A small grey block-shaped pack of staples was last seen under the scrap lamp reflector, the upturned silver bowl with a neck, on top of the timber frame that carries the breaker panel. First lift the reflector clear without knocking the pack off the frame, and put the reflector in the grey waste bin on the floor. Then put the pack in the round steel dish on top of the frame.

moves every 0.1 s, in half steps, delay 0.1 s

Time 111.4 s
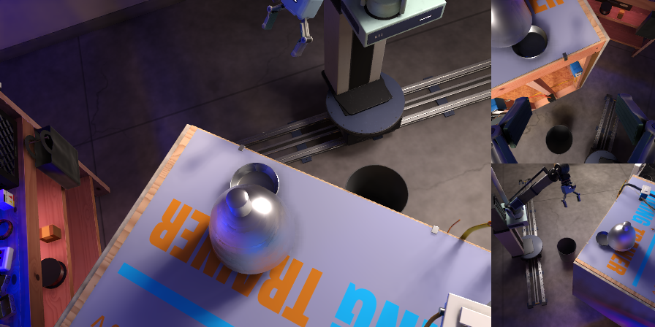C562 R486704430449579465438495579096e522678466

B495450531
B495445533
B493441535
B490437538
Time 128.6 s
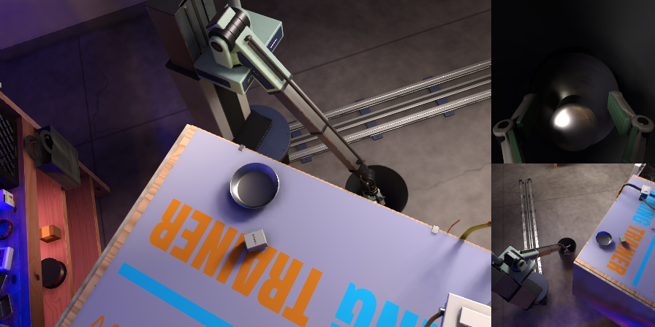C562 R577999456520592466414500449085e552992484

hold
R500496500
R500478500
R500454500
R500422500
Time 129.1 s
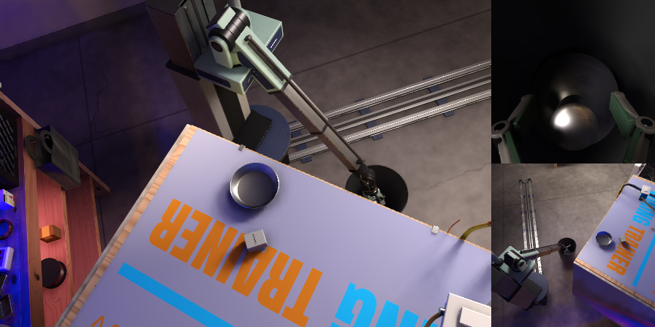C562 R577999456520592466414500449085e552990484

R500396500
R500376500
R500366500
R498362501
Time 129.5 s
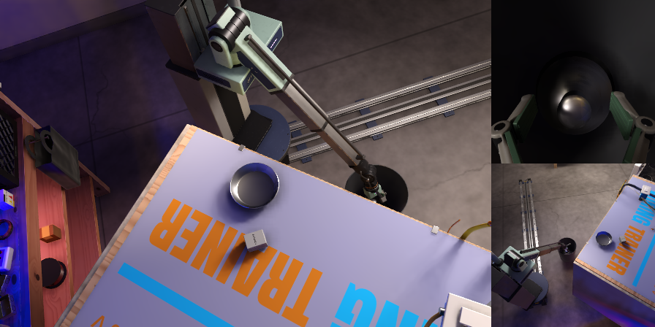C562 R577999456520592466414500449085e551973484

R500360500
R500360500
R502360499
R500360500
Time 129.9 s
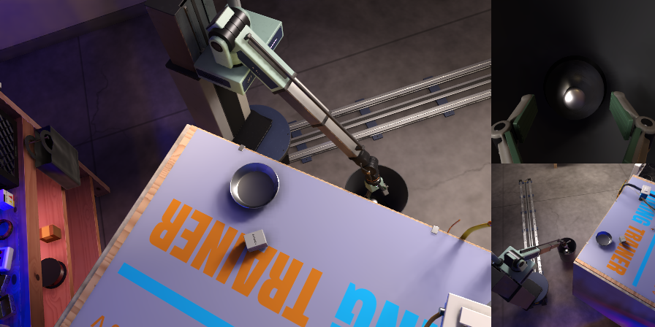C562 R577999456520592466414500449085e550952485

R500360500
R500360500
R500362500
R500366500
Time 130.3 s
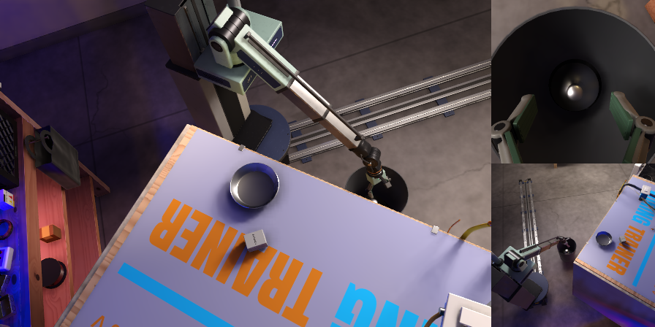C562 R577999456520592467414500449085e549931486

R497374499
R500396500
R500422500
R500454500
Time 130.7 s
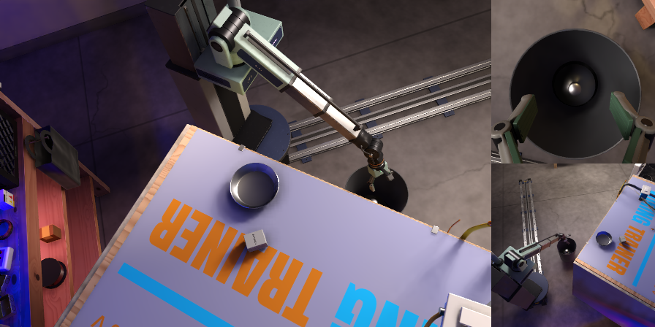C562 R577983456520592467414500449085e548915486

hold
hold
hold
hold
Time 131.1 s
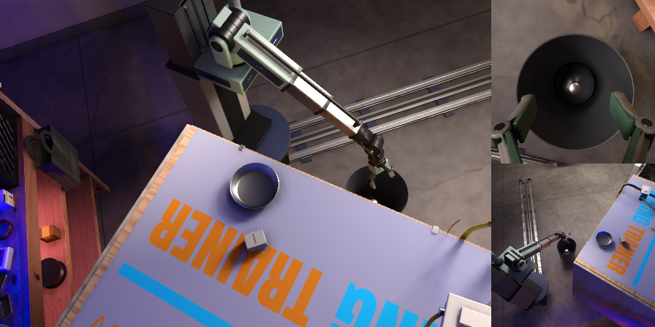C562 R577979456520592466414500449085e547913486

R499474498501506497500
R497446499502512495500
R492408497503520489500
R486380494505526484500
R479362490504532482500
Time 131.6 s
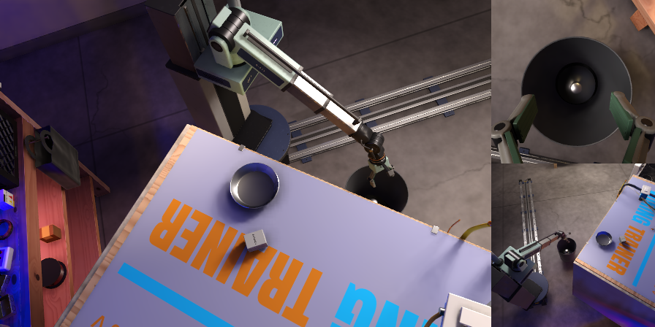C562 R576970456520592466411503455085e545903486

R475352486504536478500
R469350487502536479500
R464352482502538477500
R459352481501538475500
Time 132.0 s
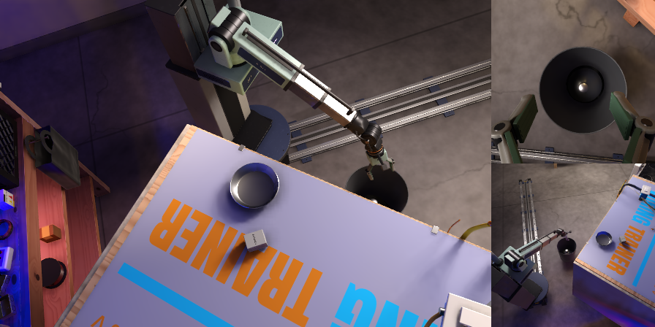C562 R572947454524590464405515473085e538883487

R456354480501538472500
R453354479501538472500
R451354478501538472500
R450356476501538472500
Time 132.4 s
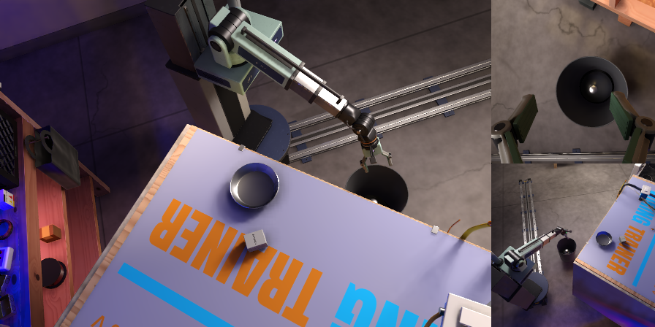C562 R565924451529587459404529493085e528864488

R447356476503538471500
R445356476503538471500
R444358475506538472500
R444358475506538472500
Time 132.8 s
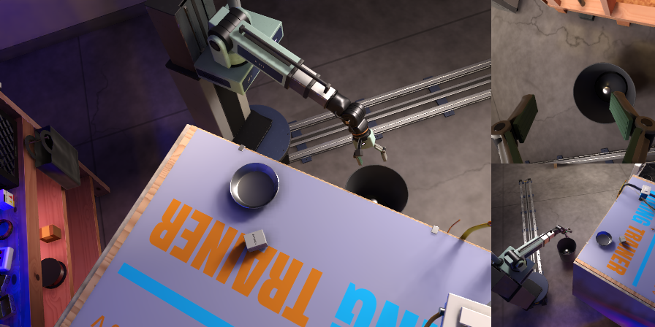C562 R557901447533583455411543513085e518846488

R442360474509538473500
R442360476511538474500
R440360475512538476500
R440360475513538477500
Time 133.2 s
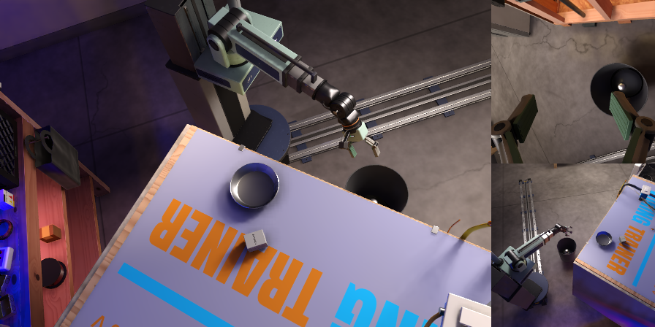C562 R548878443535580452423554533085e508829487

R438360476514538479500
R438360476516538478500
R438360476516538478500
R439360473516538478500
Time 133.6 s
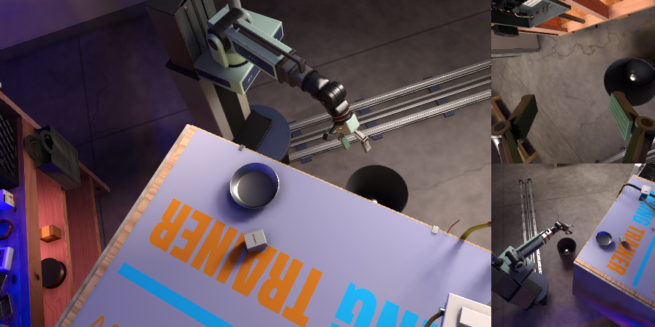C562 R538856439535580451438559552085e500811485

R437360474516540478500
R436360472516540478500
R436362472516540478500
R435362470514540479500
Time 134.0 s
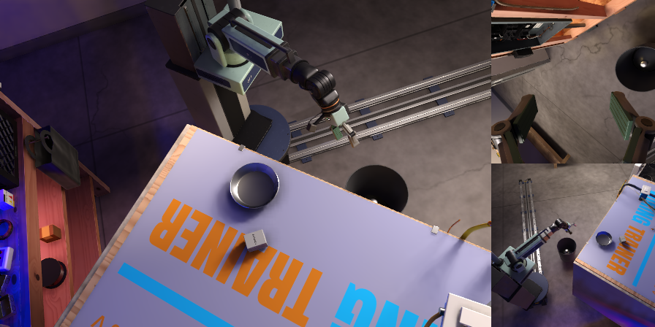C562 R528834435534580451458560569085e493793481

R434362468514540479500
R433364467514542479500
R433364465513542477500
R432366460513542477500
